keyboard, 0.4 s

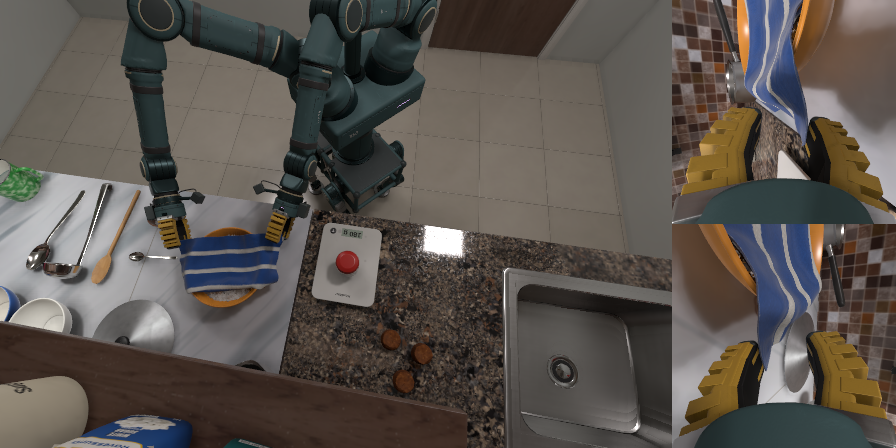R -444 751 224, 17 46 -87, 9 -89 -45, 39. L -179 754 239, -34 46 -82, 17 89 42, 39. Camera 840, -3 94 34, 100 3 0

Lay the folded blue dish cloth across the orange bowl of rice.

R> a9 f3 w20 z6 L> d11 f4 w19 z6
